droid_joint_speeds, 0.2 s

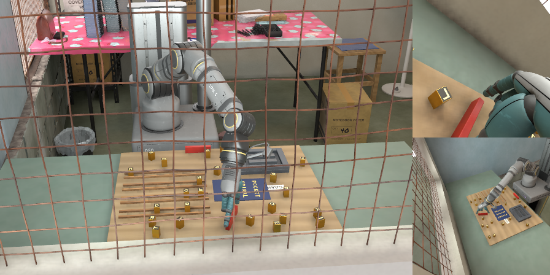R joints -24 50 -3 62 -33 46 64, 646 170 41, 0 0 -100, 92 -39 0, 61, tips 13 -11 103, 13 89 104, 5 37 62. Torso joints 485. Base. Camera 1625 36 743, -89 7 -45, 8 100 -1

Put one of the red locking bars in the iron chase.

[-0.01, 0.02, -0.01, 0.03, -0.01, -0.04, 0.03, 0.28, 0.001, 0.014, 0.005, -0.004, -0.011, 0.003, 0.000, 0.000, 0.000, 0.000, 0.000, 0.000, 0.00]
